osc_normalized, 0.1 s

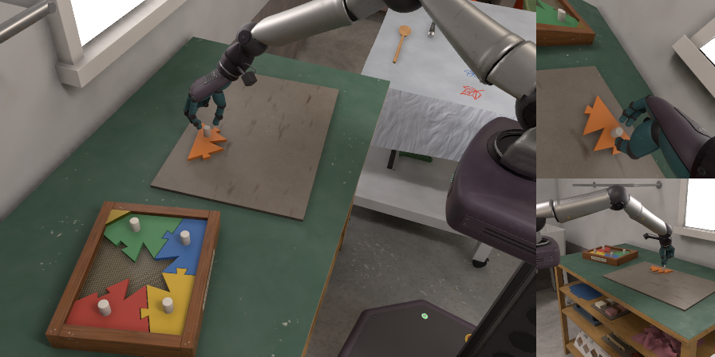R 744 47 881, 0 0 -100, 70 72 0, 27, tips 15 26 124, 24 68 125, 6 68 125, -10 41 66, -22 39 59. Base. Camera 133 796 1610, 36 -63 -69, -84 -53 5

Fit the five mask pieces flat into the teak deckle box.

[-0.001, 0.003, -0.028, 0.000, 0.000, 0.000, 0.44, 0.000, 0.000, 0.000, 0.000, 0.000, 0.000, 0.000, 0.000, 0.000, 0.000, 0.000, 0.000, 0.000, 0.000, 0.000, 0.000, 0.000, 0.000]
